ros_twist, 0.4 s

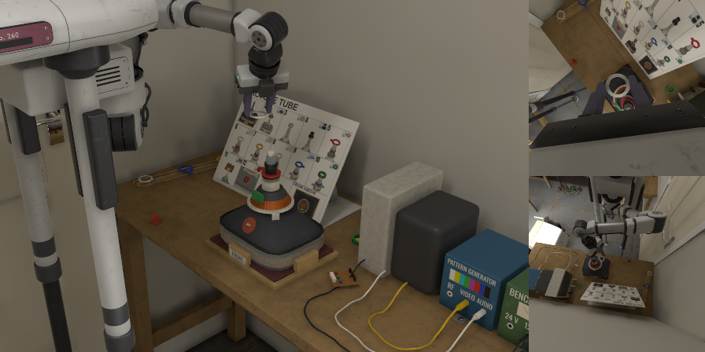R 606 -13 1107, 19 37 -91, 91 -42 1, 41. Base. Camera -332 -1087 1635, 60 67 -44, 75 -67 0

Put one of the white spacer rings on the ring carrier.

twist: {linear: {x: -0.049, y: -0.149, z: -0.093}, angular: {x: -0.02, y: 0.00, z: -0.18}}
gripper: {position: 0.038}
cmd_vel: {linear: {x: 0.000, y: 0.000}, angular: {z: 0.000}}
